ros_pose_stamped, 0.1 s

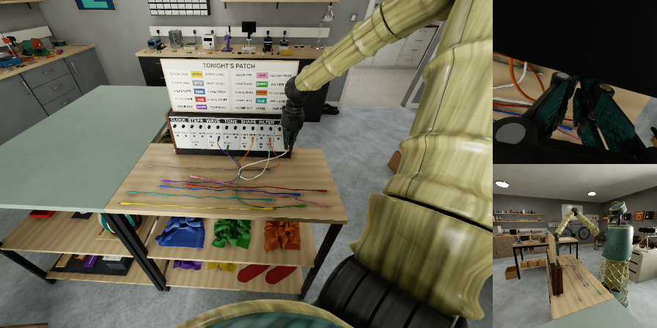R 589 -628 122, 0 0 -100, -65 -76 0, 8. Base. Head -37 40. Camera 118 -52 622, 61 -46 -65, -60 -80 0
pose: {position: {x: 0.5887, y: -0.6279, z: 0.1222}, orientation: {x: -0.939, y: 0.345, z: 0.000, w: 0.002}}
gripper: {position: 0.0078}
base: {forward: 0.0000, left: 0.0000, turn_left: 0.000}
head: {pan: -0.645, tilt: 0.705}

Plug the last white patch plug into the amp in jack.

pose: {position: {x: 0.5936, y: -0.6322, z: 0.1221}, orientation: {x: -0.939, y: 0.344, z: -0.001, w: 0.001}}
gripper: {position: 0.0000}
